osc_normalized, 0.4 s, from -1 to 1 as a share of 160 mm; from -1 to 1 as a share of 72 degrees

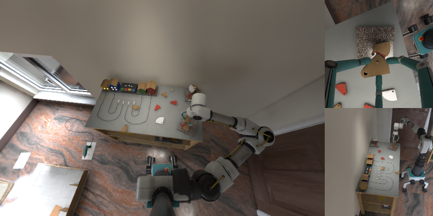R 450 -213 162, 1 0 -100, -52 85 -1, 40, tips 0 -27 199, 22 13 199, -23 13 199. Base. Camera 143 -9 965, 46 0 -89, -2 -100 0

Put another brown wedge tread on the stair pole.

[-0.012, 0.001, -0.002, -0.001, 0.000, -0.004, 0.71, 0.000, 0.000, 0.000, 0.000, 0.000, 0.000, 0.000, 0.000, 0.000, 0.000, 0.000, 0.000]
